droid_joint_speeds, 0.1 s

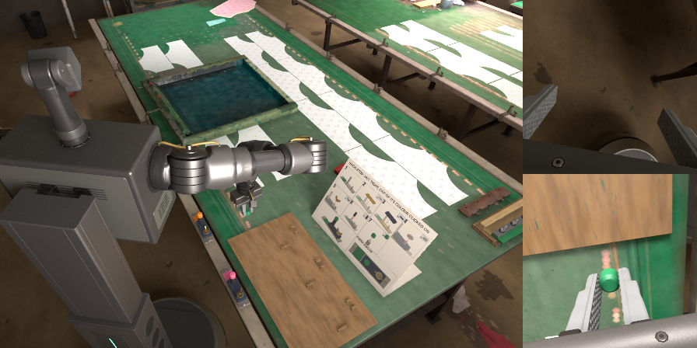R joints 66 57 -101 124 -71 -28 113, 337 -344 872, 0 0 -100, -66 75 0, 20. L joints 56 79 -100 117 -17 -26 -71, 429 427 894, 50 -17 -85, 0 -98 20, 110. Torso joints 847. Base. Camera -552 -537 1960, 71 11 -70, 15 -99 -1

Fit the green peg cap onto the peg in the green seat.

[0.31, -0.85, -0.26, -0.37, -0.01, 0.18, 0.54, 1.00, -0.02, -0.01, -0.01, -0.02, 0.03, 0.01, -0.02, 0.00, 0.009, 0.000, 0.000, 0.00]
